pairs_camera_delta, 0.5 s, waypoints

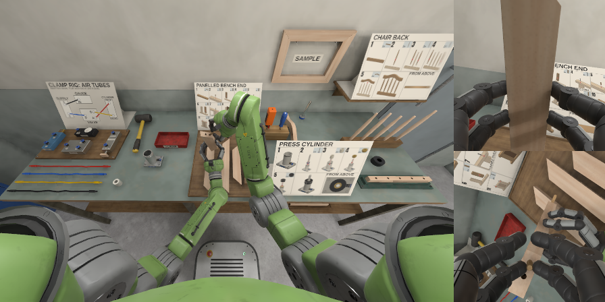R -40 -87 640, -34 10 93, 46 89 7, 4, tips 18 -10 146, 18 10 146, -18 11 147, -18 -11 147. L -77 -35 757, -15 -92 36, 99 -17 -2, 37, tips 18 26 145, 18 -27 146, -18 -27 146, -18 26 146. Base. Head 0 54. Camera 773, 0 -59 -81

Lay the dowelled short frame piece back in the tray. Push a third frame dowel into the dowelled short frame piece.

R: position x=-3 y=+1 z=+3 thumb thumb_x=+0 thumb_y=+0 thumb_z=+1 index index_x=+0 index_y=+0 index_z=+0 middle middle_x=+0 middle_y=-3 middle_z=-1 ring ring_x=+0 ring_y=+3 ring_z=-1 | L: position x=+0 y=+0 z=+0 rotation rx=+0.2 ry=+0.0 rz=+0.1 grip=-15 thumb thumb_x=+0 thumb_y=-33 thumb_z=-16 index index_x=+0 index_y=+48 index_z=-27 middle middle_x=+0 middle_y=+48 middle_z=-27 ring ring_x=+0 ring_y=-48 ring_z=-28 | base forward=+0 left=+0 turn_left=+0.0 | head pan=+0.1 tilt=+0.0
